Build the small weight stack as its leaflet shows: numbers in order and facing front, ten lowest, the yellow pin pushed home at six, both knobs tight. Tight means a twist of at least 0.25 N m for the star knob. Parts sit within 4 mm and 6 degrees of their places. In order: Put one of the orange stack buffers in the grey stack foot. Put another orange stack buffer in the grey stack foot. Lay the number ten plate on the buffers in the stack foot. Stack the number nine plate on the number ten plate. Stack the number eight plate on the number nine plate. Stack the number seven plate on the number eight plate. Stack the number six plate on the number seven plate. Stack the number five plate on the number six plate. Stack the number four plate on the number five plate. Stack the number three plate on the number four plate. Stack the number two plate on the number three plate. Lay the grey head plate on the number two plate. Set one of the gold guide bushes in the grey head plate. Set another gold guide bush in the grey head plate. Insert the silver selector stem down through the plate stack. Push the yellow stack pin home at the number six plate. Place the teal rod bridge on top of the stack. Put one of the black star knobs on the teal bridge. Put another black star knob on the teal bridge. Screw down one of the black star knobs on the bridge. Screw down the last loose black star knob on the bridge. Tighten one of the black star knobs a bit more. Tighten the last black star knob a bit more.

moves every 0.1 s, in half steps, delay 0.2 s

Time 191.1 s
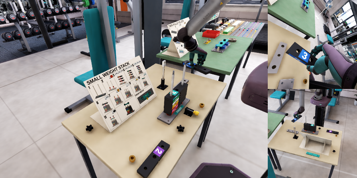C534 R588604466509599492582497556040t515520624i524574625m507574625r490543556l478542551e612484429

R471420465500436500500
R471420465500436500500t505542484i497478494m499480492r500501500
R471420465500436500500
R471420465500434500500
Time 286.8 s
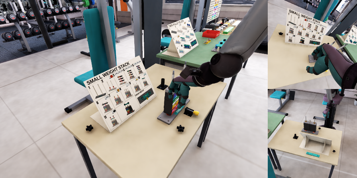C534 R539601373474596496473496596030t515516625i515578625m506543574r490541566l478539559e602475359

R610600579496566536500t500503500i500496500m501500500r500499500l501500500
R611600577500564535500t501511498i501490498m500500498r500500498l501501498e578648605
R610602575504564537500t499497500i499505500m500500501r500500501l500500501
R610602575507566535500l500500501
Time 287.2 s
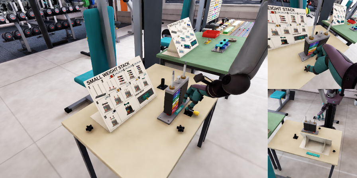C534 R557618388455589507512498599021t515521624i516571625m507543573r490540565l479539559e613496380

R606602574510564532500
R597594567513560529500
R585582558514552525500t500499500
R567562544512540518500
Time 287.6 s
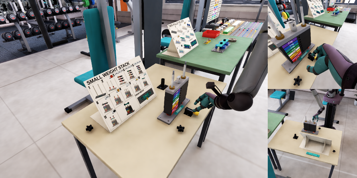C534 R572633400445579527543500590027t515518624i515576625m506543574r490540566l479539560e623516389

R546542530509528513500
R525522515
R511510505
hold
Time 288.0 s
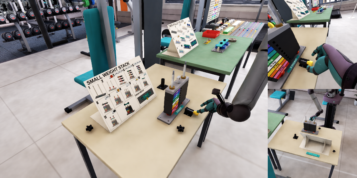C534 R583643408445571545563500577027t515518624i515576625m506543574r490540566l479539560e631535392

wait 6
R499498498
hold
hold
R495504503t500502500i500499500
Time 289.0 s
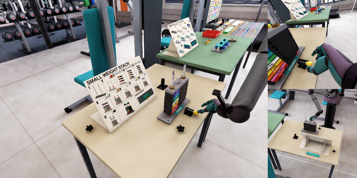C534 R583644409445571545564500577027t515518624i515576625m506543574r490540566l479539560e631535392

R492514506t501506500i501494500m500500498r500500498l500500499
R488528507t500501500i500499500m500501500r500499500l501500500e493528502
R488540507500498500500t500505500i500495500m500500499r500500499l500500499
R490544505t500501500i500499500m500500501r500500501l500500501
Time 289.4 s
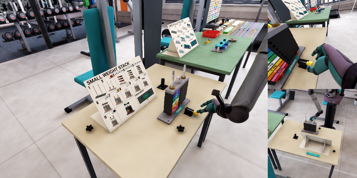C534 R582645409445571545564500577023t515521624i516573625m506543573r490540565l479539559e630537392

R495540503t500505499i500494499m500500499r500501499l500500499
R498530499t500499500i500501500m500500501r500500501l500500501
R501518498
R501510498
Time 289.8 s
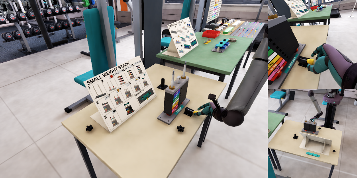C534 R581652411445571545563500578018t515524624i516570625m506544573r490540565l479539559e629544392

hold
hold
R501498498
Rt500511500i500490500
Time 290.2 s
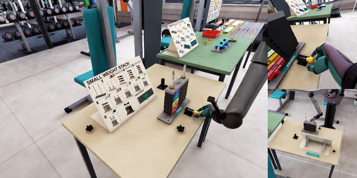C534 R581654410445571545563500578021t515522624i515572625m506543574r490540566l478539560e628545392

hold
Rt500511500i500489500
Rt500501500i500499500l500500499
Rt501504498i501495498m500500498r500500498l500500498
